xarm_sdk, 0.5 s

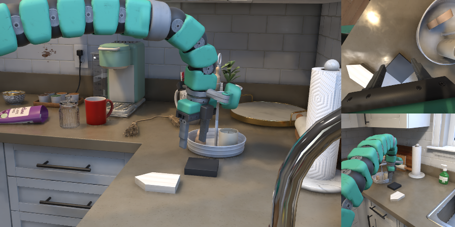R 735 -138 77, -1 12 -99, 98 17 1, 68. Camera 108 -942 424, 55 80 -26, 83 -56 1
arm.set_servo_cartesian([734.8, -137.8, 77.0, 179.3, -7.1, 100.0])
arm.set_gripper_position(527)

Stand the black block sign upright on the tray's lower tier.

arm.set_servo_cartesian([713.6, -138.2, 75.3, 179.8, 16.0, 120.4])
